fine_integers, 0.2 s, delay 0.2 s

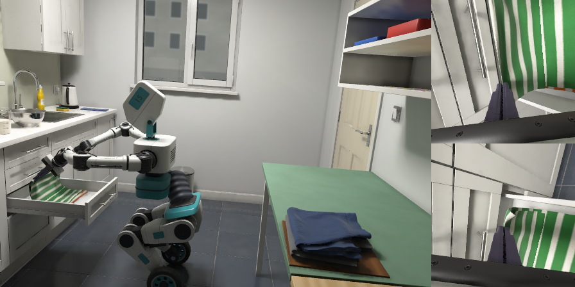R 732 -144 654, 76 0 -65, -65 0 -76, 2. L 734 100 654, 75 -1 -66, -66 1 -75, 2. Base. Camera -413 2005 1353, 5 -98 -20, -100 -6 7
73221,-14359,65356,-17093,17167,-7841,229,73439,9964,65434,-17097,17255,-7842,244,0,0,0

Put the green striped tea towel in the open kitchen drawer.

70024,-14472,63746,-16889,16967,-8038,285,70123,9872,63796,-16913,17080,-8051,481,-3,0,0
